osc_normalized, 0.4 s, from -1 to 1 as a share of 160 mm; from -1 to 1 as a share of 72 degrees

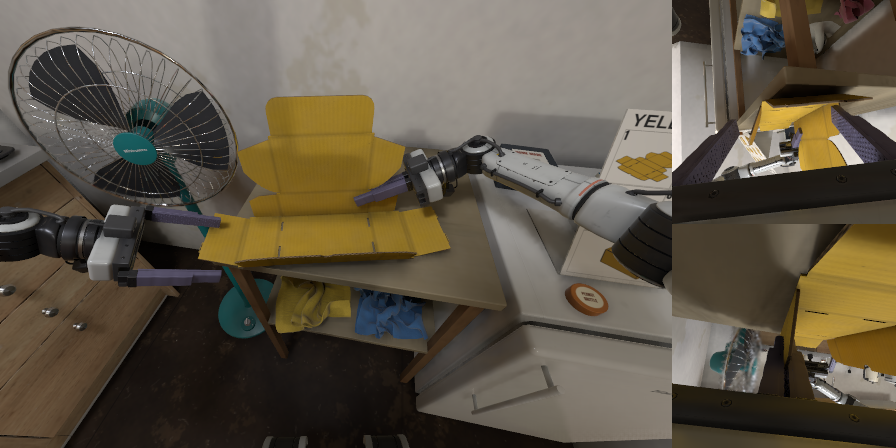R 580 -61 900, -5 91 -40, -100 -5 0, 2. L 448 236 894, 26 -84 -47, 96 29 0, 128. Base. Head -1 48. Camera 149 -1 1285, 67 -1 -74, -1 -100 0

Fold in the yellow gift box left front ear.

[0.000, 0.000, 0.000, 0.000, 0.000, 0.000, 1.00, 0.113, -0.220, -0.001, 0.000, 0.000, 0.000, -1.00, 0.000, 0.000, 0.000, 0.000, 0.000]
